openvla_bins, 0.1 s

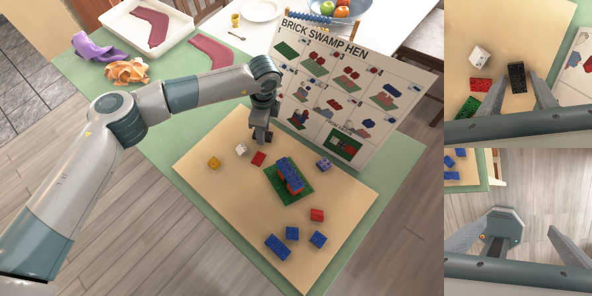R 209 368 227, 15 48 86, 56 68 -48, 128. L 133 -46 791, 15 48 86, 33 -85 42, 50. Camera 1532, -15 -48 -86

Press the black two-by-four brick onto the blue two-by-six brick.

128 128 128 128 128 128 255 128 128 128 128 128 128 19
